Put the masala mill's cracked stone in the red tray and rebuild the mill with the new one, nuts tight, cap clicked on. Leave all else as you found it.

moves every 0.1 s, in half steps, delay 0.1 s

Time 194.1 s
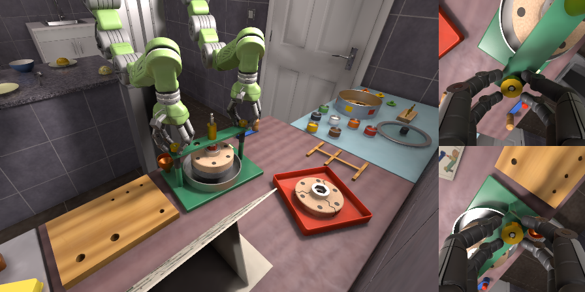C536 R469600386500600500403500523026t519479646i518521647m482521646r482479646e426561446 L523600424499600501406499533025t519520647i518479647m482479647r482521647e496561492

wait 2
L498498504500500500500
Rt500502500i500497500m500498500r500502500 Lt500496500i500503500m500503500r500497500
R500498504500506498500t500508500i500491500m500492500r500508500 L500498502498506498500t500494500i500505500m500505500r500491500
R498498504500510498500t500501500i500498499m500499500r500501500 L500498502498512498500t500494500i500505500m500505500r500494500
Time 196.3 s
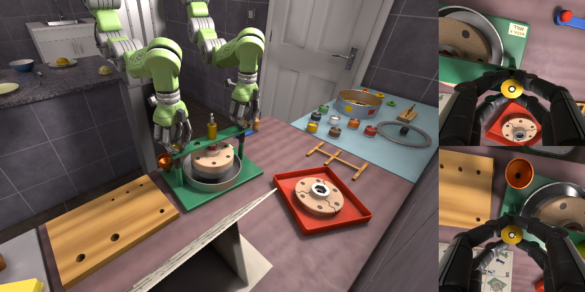C536 R469600387499600500577501563004t519489645i518510645m482513646r482489645e424549449 L523600424499600500584501554004t519510646i518489645m482488646r482512646e496557493

R500496500498610500500 L500496502500610500500e500492496
R500496500500610500500 L498496502500610500500
R500496500500610500500 L498496502500610500500
R498496500500612500500 L498496502498610500500
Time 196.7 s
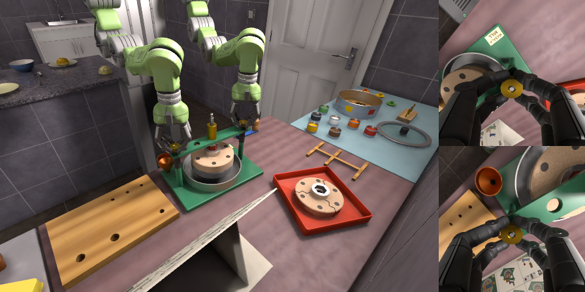C536 R469600387499600500599501486004t519489645i518509645m482512646r482488645e424545449 L523600424499600501597501475004t519510646i518489646m482488646r482511646e495555493

R498496500498610500500r500510496 L498496502498610500500
R498496500498610500500e502496496 L498496502500610500500
R498496502500610500500e502504496 L498496502500612498500e502488496
R498496502500610498500 L498496502500610500500
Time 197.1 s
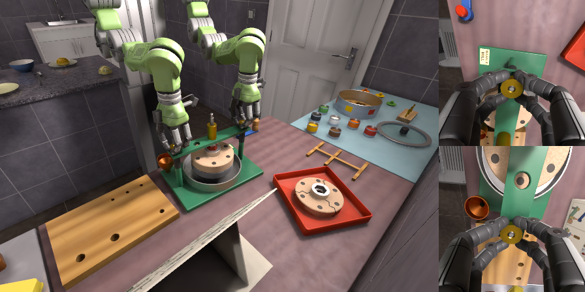C536 R469600387499600501557501418004t519489645i518509645m482512646r482488646e424544449 L523600424499600501548501412004t519510646i518489646m482488646r482511646e495552494

R498496502500610500500e500502496 L498494502500610500500
R498496502500610500500 L498494502498610500500
R498496502498612500500e502502498 L498496502498610500500
R498496502498612500500 L498496504500610500500
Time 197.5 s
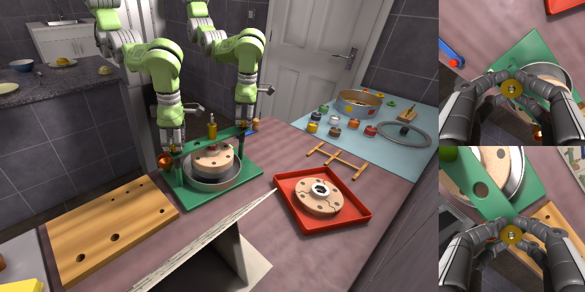C536 R469600386500600501479501402004t519489645i518509645m482512646r482488646e424543449 L523600423500600501468501405004t519509645i518489646m482488646r482511646e495549495

R498496502500610500500e502502498 L498494504500612500500
R498496502500610500500 L498494502500612500500
R498496504498610500500e502502498 L498496502498610500500
R500494504498604500500 L498494504498602500500
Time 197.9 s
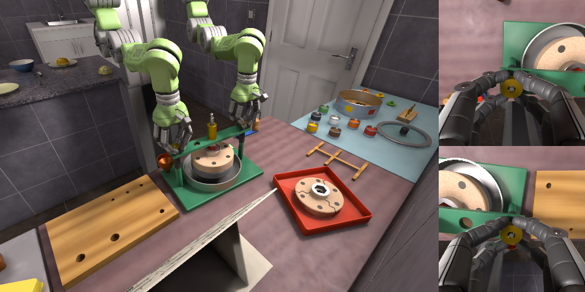C536 R469600386501600501419501441004t519489645i518509645m482512646r482488646e424543449 L523600423500600501413501451004t519509645i518489646m482488646r482511646e494546495

R500496502500564500500 L500494504500564500500
R500496502500524500500 L500496502500524500500
hold
hold
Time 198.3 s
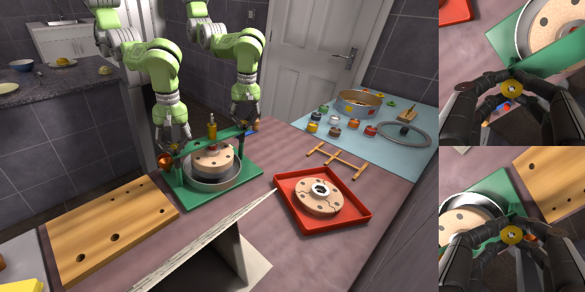C536 R469600387501600500401501487004t519489645i518509645m482512646r482488646e423542450 L523600424501600500400501498004t519509646i518489646m482488646r482511646e494544496

Rt500503499i500495498m500494498r500506498
Rm500493497r500507497
R500496502500496500500t500502499i500496498m500495498r500505498 L500494504500496500500t500496498i500508496m500509496r500491496
R500496502500490500500t500497500i500502499m500500499r500500499 L500494504500490500500t500502499i500501498m500502498r500498498
R500496502500488500500t500492501i500508501m500506500r500494501 L498496502500488500500t500509500i500493500m500494500r500507500
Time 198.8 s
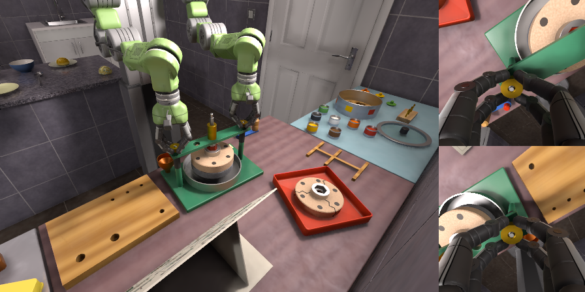C536 R469600387501600501401501486005t519489645i518510645m482513646r482488646e424542450 L523600424500600500400500497005t519510646i518489646m482488646r482511646e494544495

R498496504498486500500t500491501i500510501m500508501r500492501 L498496502500486500500t499510501i500490501m500492501r500509501
R498496502498464500500t500493501i500510501m500508501r500492501e502516496 L498494504500464500500t499510502i500489502m500492501r500509501e502492498
R498500502500426500500i500506501 L498498504500426500500t500504501i500494501
R498500502502398500500i500502500m500501500r500498500 L498502504500398500500t500501500m500498500r500502500
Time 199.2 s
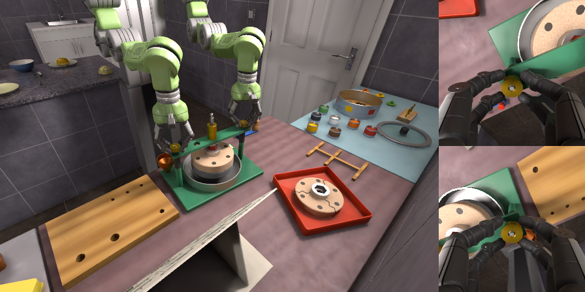C536 R469599387500600500407500463024t519480646i518520646m482520647r482480647e424545449 L523599424500600500404501474025t518521647i518480646m482480647r482520647e494544495

R500500502500390500500 L500500502500390500500
R500500504500388500500 L500500504500390500500i500501500
R498498506500388500500 L500498504500388500500
R498498504500390500500e505522492 L498498504500388500500e504506494
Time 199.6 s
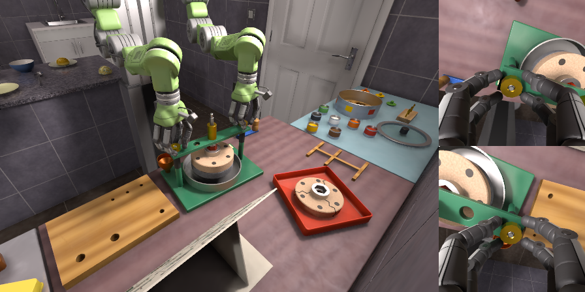C536 R469600386500600501464501407026t519479647i518521646m482521647r482479647e424548449 L523600424500600501453501412026t518521647i518479647m482479647r482521647e495548495

R498498502500390500500 L498498504500390500500
R500498502500388500500 L500498502500390500500
R500498502500388500500 L500498502500388500500
R500500504500388500500 L500500502500388500500
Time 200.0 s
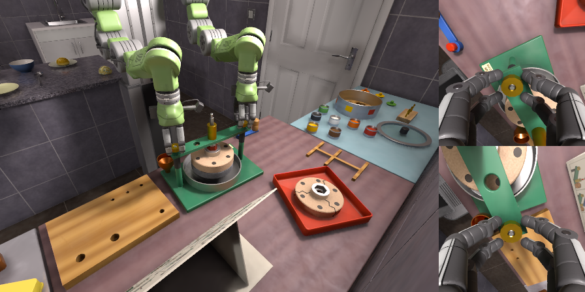C536 R469599386500600500544500410025t519479647i518521646m482521647r482479647e425552448 L523600423500600500534501406025t518521647i518479647m482479647r482521647e495551494

R500498504500388500500 L500500504500388500500
R500498504500390500500 L500498504500388500500
R498498502500390500500 L498498504500390500500
R498498502500388500500 L498498502500390500500
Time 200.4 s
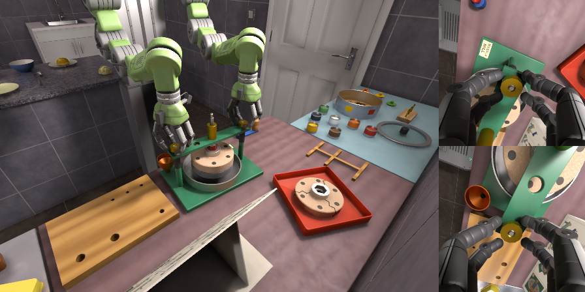C536 R469600387500600500596500472026t519479647i518521646m482521647r482479647e425556448 L523600424499600500593501462025t518521647i518480647m482479647r482521647e495555494

R500498502500388500500 L498498502500388500500
R500498502500390500500 L500498502500388500500
R500498504500390500500 L500498504500390500500
R498498504500388500500e502502498 L500498504500390500500e502504496
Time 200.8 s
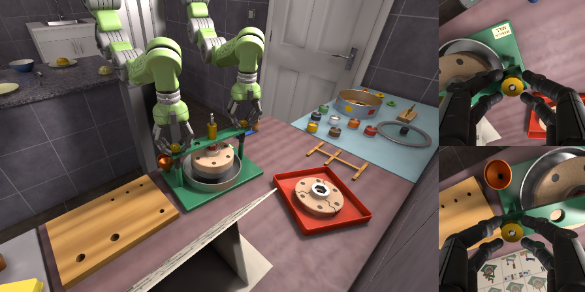C536 R469599386500600500585500553026t519479647i518521646m482521647r482479647e426559447 L523600423500600500590500543025t518521647i518480647m482479647r482521647e495558493

R498498504500388500500 L500498504500388500500
R498498504500390500500e502496500 L498498504500388500500
R500498502498388500500 L498500504500388500500
R500498502498388500500e502496500 L500498502500390500500
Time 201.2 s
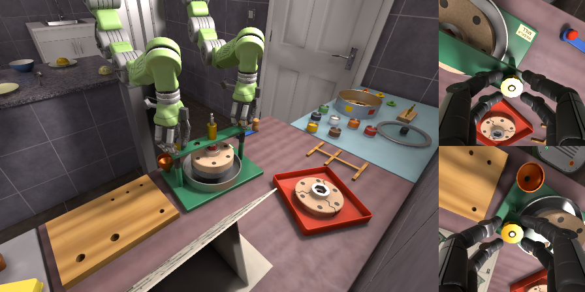C536 R469599387500600500528500596026t519479647i518521646m482521647r482479647e425559447 L523600424500600500539500592025t518521647i518480647m482479647r482521647e495559493

R500498502500388500500 L500498502500390500500
R498498504500390500500 L500498502498388500500
R498498504500390500500e502500496 L498498504498388500500
R500498502500390500500 L500496504500390500500
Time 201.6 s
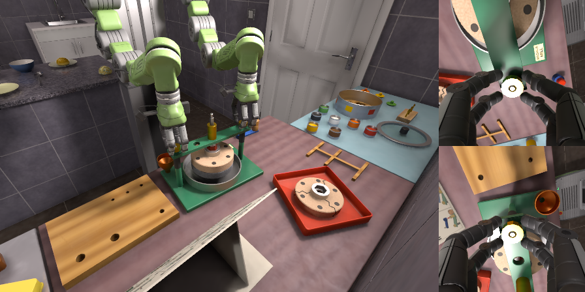C536 R469599387500600500448501585026t519479647i518521646m482521647r482479647e425560447 L523600423500600500458500591025t518521647i518480647m482479647r482521647e496561492

R500498502500388500500 L498498504500390500500
R498498502500412500500 L498498504500414500500
R498498504500458500500 L498498504500458500500
hold
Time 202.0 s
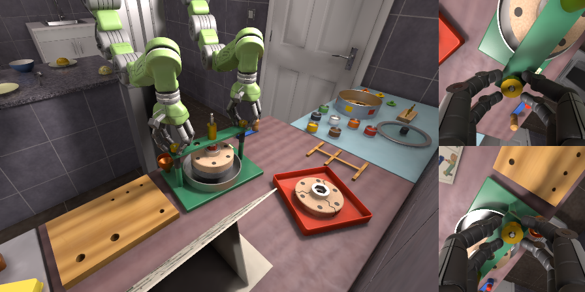C536 R469600386500600500403500522026t519479647i518521646m482521647r482479647e426561447 L523600424500600500406500534025t518521647i518480647m482479647r482521647e496563492

hold
hold
hold
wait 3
R500498502500506500500t500506500i500495500m500494500r500505500 L498498504500506500500t500495500i500505500m500506500r500495500
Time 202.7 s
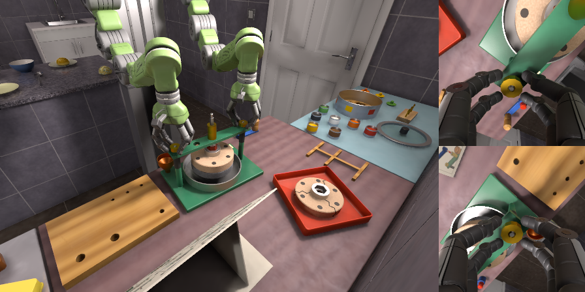C536 R469599387500600500402500521026t519479647i518521646m482521647r482479647e426561447 L523600423500600500405500532025t518521647i518480647m482479647r482521647e496563492

R500500502498512500500t500510500i500490500m500490500r500511500 L498498504498510500500t500490500i500510500m500510500r500489500
R498500504498514500500t500504499i500495499m500494499r500505499 L500498504498512500500t500497499i500505499m500505499r500495499
R498500504500512500500t500501500i500499500m500499500r500501500 L500498506500514500500t500499500i500501500m500501500r500499500
R500500504500514500500t500503500i500497500r500501500 L498498504500514500500t500497500i500503500r500499500
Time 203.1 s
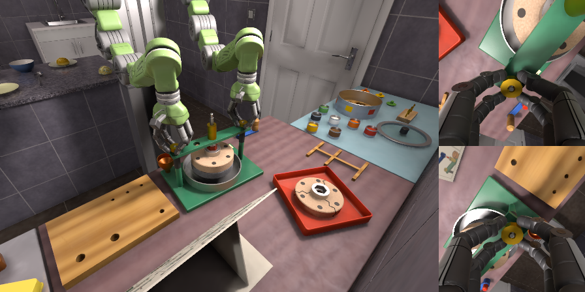C536 R469600387500600500404500529012t519486646i518514646m482515647r482485647e426561447 L523600424500600500408501539013t518515646i518486646m482485647r482515646e496563492

R500498502500520500500t500504499i500496499m500494498r500506498 L498498504500520500500t500496499i500505498m500506498r500494498
R500498504500554500500t500507498i500491497m500489496r500511497 L500498504500554500500t500493497i500511496m500511496r500489496
R500498504500590500500t500503498i500495498m500491497r500507498 L500498504500590500500t500497499i500506498m500508498r500493498
R500496504500606500500t500503499i500495498m500491497r500507498 L498498504500606500500t500497499i500507498m500507498r500494498
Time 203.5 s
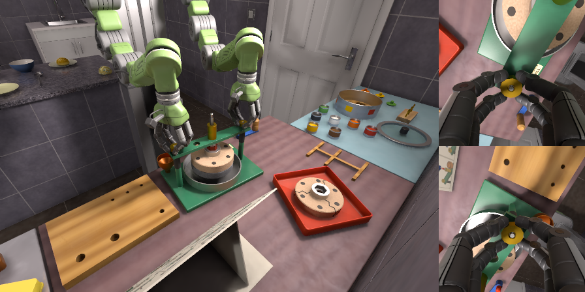C536 R469600387500600500418500557006t519489646i518511645m482514646r482488646e425559447 L523600424500600500424500565008t518512645i518488646m482487646r482512646e496562492

R500496504500610500500t500503498i500494497m500491497r500507497 L498498504500610500500t500496498i500507497m500508497r500493497
R500496502498612500500t500505498i500492497m500490496r500509496 L498498504500612500500t500495498i500509496m500510496r500491496
R500496502498610500500i500491497m500489496r500510496 L498496504500612500500t500494498i500510496m500511496r500490496
R500496502500610500500t500506498i500490496m500488495r500511496 L498496504500610500500t500493497i500511495m500512495r500489495
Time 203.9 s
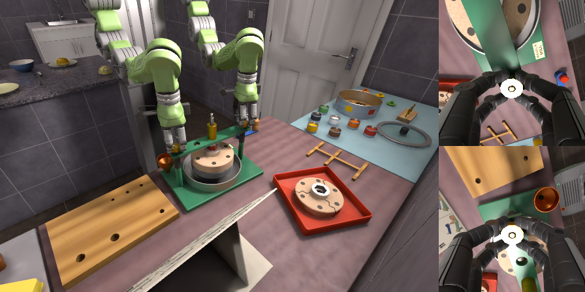C536 R469600387500600500475500597005t519490645i518511645m482513646r482488646e425556448 L523600424500600500486500599007t519512645i518489646m482487646r482512645e496561493

R500496502500610500500r500510496e502486498 L498496502500610500500
R500496502500610500500t499506498i500489496m500487495r500511496 L498496504500610500500r500489496
R500496502500612500500 L498496504500612500500
R500496502498612500500 L498496504500612500500i500510496
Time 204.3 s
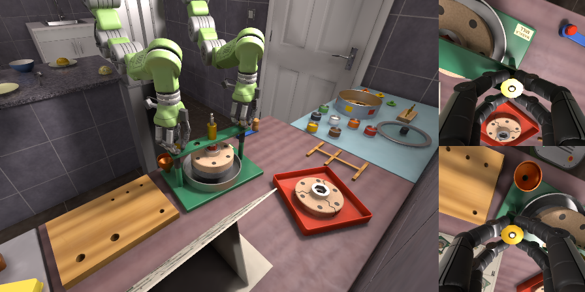C536 R469600387499600500554500584004t519490645i518511645m482512646r482489646e424552449 L523600424500600500563500578005t519511645i518489645m482488646r482511645e495558493

R500496502498610500500t500507497r500512495 L498496504500610500500
R500496502500610500500 L498496504500610500500
R500496500500610500500 L498496504500610500500
R500496500500610500500 L498496504500610500500
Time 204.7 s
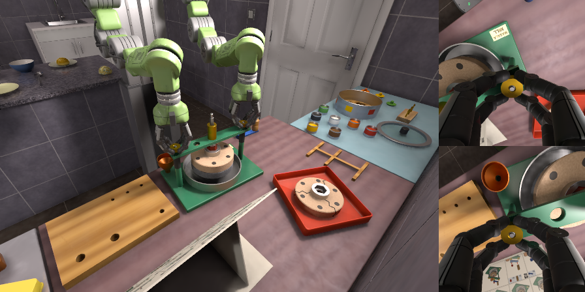C536 R469600387499600501600501507004t519490646i518510645m482511646r482489646e424546449 L523600424500600500600500496005t519511645i518489645m482488646r482512646e495555494

R498496502498610500500 L498496504500610500500
R498496502498612500500e502488498 L498496504500612500500e502492498
R498496502500612500500e502498496 L498496504500612500500e502500498
R498496502500610500500 L498496502500610500500
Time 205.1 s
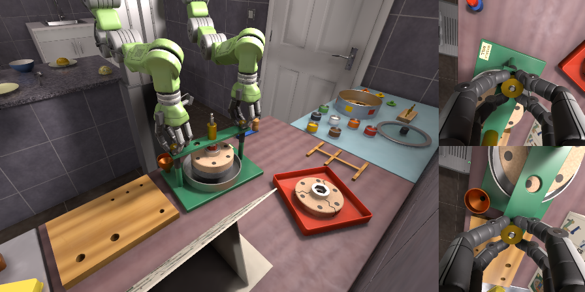C536 R469600387499600501573501431003t519490646i518510645m482511646r482489646e424544449 L523600424500600501565501424005t519511645i518490645m482489645r482512646e495554494

R498496502500610500500e502500496 L498496502500610500500
R498496502498612500500 L498496504498612500500
R498496502498610500500e502502498 L498496504498610500500
R498496502500610500500 L498496504500610500500
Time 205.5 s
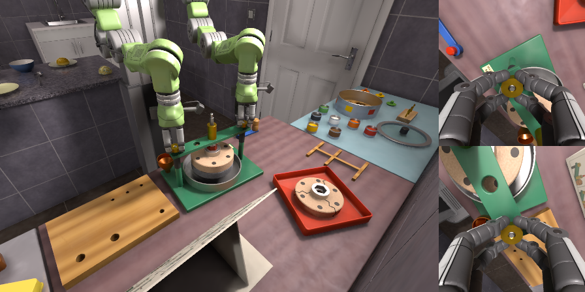C536 R469600387500600501499501400003t519490646i518509645m482511646r482489646e424543450 L523600424500600500488500401006t519511645i518489645m482489645r482512646e495551495

R498496502500612500500e502502496 L498496502500610500500
R498496502498612500500 L498496502498610500500
R500496502498610500500e502502498 L498494504498612500500
R500496502500610500500 L498496504500610500500
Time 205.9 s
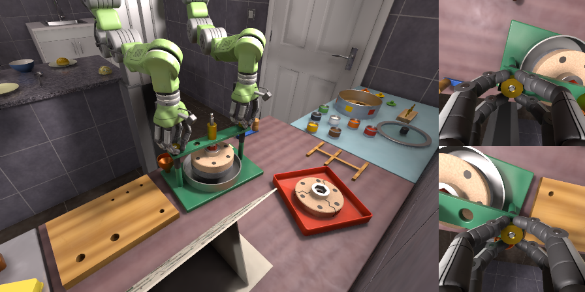C536 R469600387500600500426500433003t519490646i518509645m482511646r482489646e423543450 L523600424500600500419500442006t519511645i518489645m482489645r482511646e494547496

R498494502500604500500e504502496 L498496504500602500500t499494498
R498494502498566500500 L498494504500566500500
hold
Le500482500
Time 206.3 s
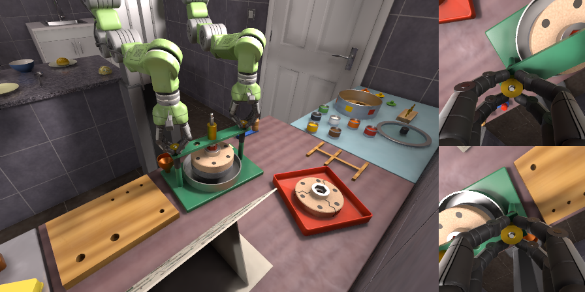C536 R469600387500600500401500486003t519490645i518510646m482511646r482489646e423543450 L523600424500600500400500498006t519511645i518489646m482489646r482511646e494545496

L498496504
Le500486500
hold
R500494502500500500500
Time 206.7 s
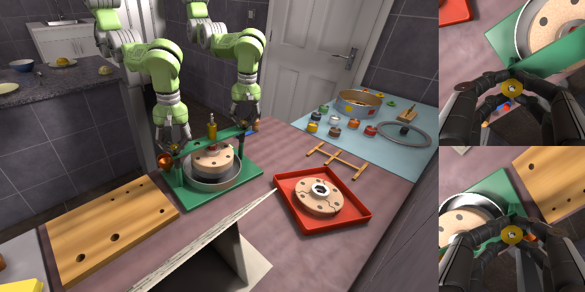C536 R469600387500600500401500487003t519490646i518510646m482511646r482489646e423543450 L523600424500600500400500498006t519511645i518489646m482489646r482511646e494543496

hold
hold
R500494502500492498500t499505498i500492497m500491497r500510496 L498496504500494500500
R500494502500486498500t500502499i500497499m500497499r500504499 L498496504500488500500t500498498i500506497m500506497r500494497
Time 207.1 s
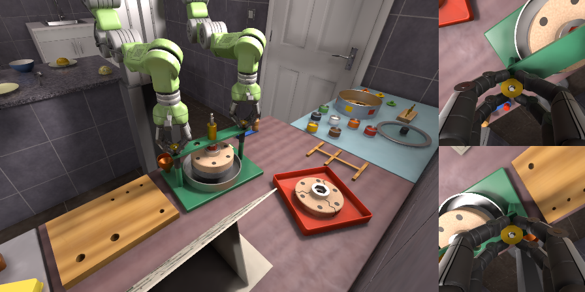C536 R469600387500600500401500487003t519491645i518510646m482512646r482489646e423543450 L523600424500600500400500498006t519511645i518489646m482489646r482511646e494543496

R498496502500486500500t500499500i500501500m500501500r500499500 L498496504498484500500t500505500i500497500m500497500r500503500
R498496502498480500500t500499500r500499500 L498496504498480500500t500509501i500491501m500492501r500509501
R500496502498448500500t500498500i500501500m500501500r500499500 L498496504500468500500t500509501i500490501m500492501r500510501
R500496502500414500500t500498499i500502499m500502499r500498499 L500496504500456498500i500490501m500492501r500509501
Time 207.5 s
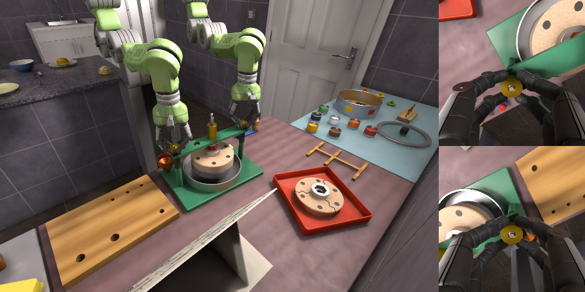C536 R469600387500600500404500472007t519489646i518512646m482513647r482486647e424544450 L523600424500600500401500485017t519517646i518485646m482484646r482516646e494544496

R500496502500398500500t500494500i500506500m500506500r500495500 L500498502500450500500i500495500m500496500r500504500
R498498502500396500500t500491501i500509500m500509500r500492500e504520494 L500500502500448500500i500499500m500499500r500501500e504502494
R500498504500396500500t499491501m500510500r500492500 L500498502500448500500i500501500
R498500504500396500500t499496501m500504500r500497500 L498498504500448500500
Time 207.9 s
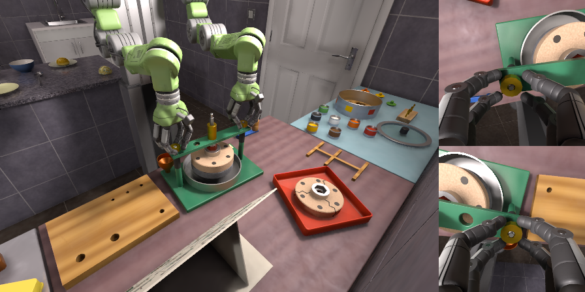C536 R469600386500600500448500414021t519482646i518518646m482519646r482481647e424548449 L523600424500600500413500450027t519521646i518478646m482479647r482521646e494545496

R500498504500398500500i500501500m500500501 L500498504500448500500
R498498504500398500500m500498500 L498498504500450500500t500499500
R498498502502398500500r500501500 L500498504500450500500
R498500502500398500500 L500498502500448500500
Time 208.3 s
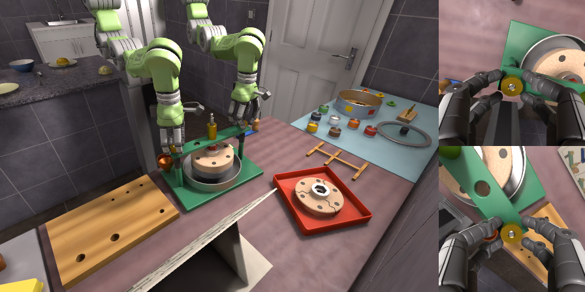C536 R469600387500600500513500401026t518479647i518521646m482522647r482479647e424550449 L523600424500600500435500424026t519521646i518479647m482479647r482521646e494547496

R500498502500398500500 L500500502500448500500
R500498504500396500500 L498500502500450500500
R500498504500396500500 L498498504500450500500
R500500504500398500500 L500498504500450500500
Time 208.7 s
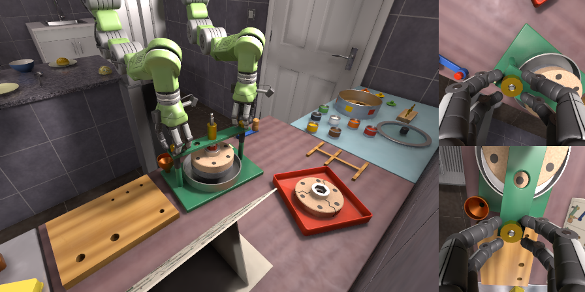C536 R469600387500600500584500446025t518479647i518521646m482521646r482479646e425554448 L523600424500600500473500404026t519520646i518479647m482479647r482521646e495549495

R500498502500398500500 L500498504500450500500
R500498502500398500500 L498498504500448500500
R498498502500398500500 L500498502500448500500
R498498504500398500500 L500498502500450500500
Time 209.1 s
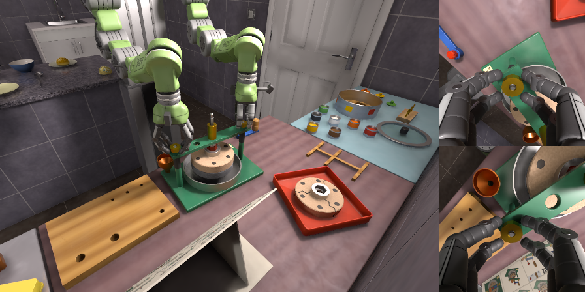C536 R469600387500600500598500519025t518479647i518521646m482521646r482479646e425557447 L523600424500600500511500401025t519520646i518479647m482479647r482521646e495551495

R498498504500398500500 L500498502500450500500
R500498504500398500500 L498500504500450500500
R500498502500398500500e502500498 L498498504500448500500
R500498502500404500500 L498498504500452500500
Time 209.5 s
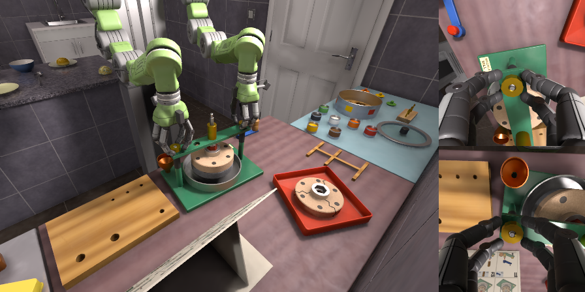C536 R469600387500600500558500582025t518479647i518521646m482521646r482479646e426559447 L523600424500600500548500412025t519520646i518479647m482479647r482521646e495552495

R498498504500440500500 L500498502500470500500
R498498502500478500500
R498498502
hold
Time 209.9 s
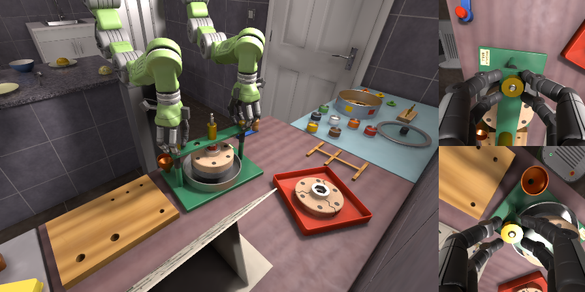C536 R469600386499600500524500597025t518479647i518521646m482521646r482479646e426559447 L523600424500600501563501422025t519520646i518479647m482479647r482521646e495552494

Rt500503500i500498500m500498500r500502500 Lt500498500i500503500m500503500r500498500
R500498504498506498500t500505500i500493500m500492500r500508500 L500498504498506498500t500493500i500508500m500508500r500492500
R500498504498512498500t500505500i500490500m500490500r500510500 L500498504498512498500t500499500i500502499m500502499r500498499
R498498502500514500500t500505500i500496500m500495500r500505500 L498498504500514500500t500496499i500507498m500507498r500493498
